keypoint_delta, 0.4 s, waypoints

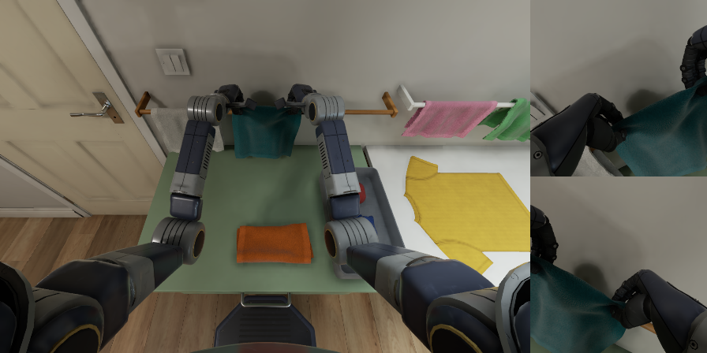R 85 469 605, -21 90 39, 0 -40 92, 5, tips 16 37 123, 21 56 125, 4 58 126, -13 59 122, -28 55 109. L -83 470 604, 20 90 39, -1 40 -92, 7, tips 16 -37 123, 21 -58 124, 5 -60 125, -12 -59 122, -28 -57 109. Base. Head 0 55. Camera 1559, 0 82 57, 100 0 0

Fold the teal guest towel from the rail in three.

R500500500500498503500503494t500506499i500496498m501498499r500499500l500500500 L500499500500497505500502494t500495499i499503500m500503499r500501500l500500500 B500500500
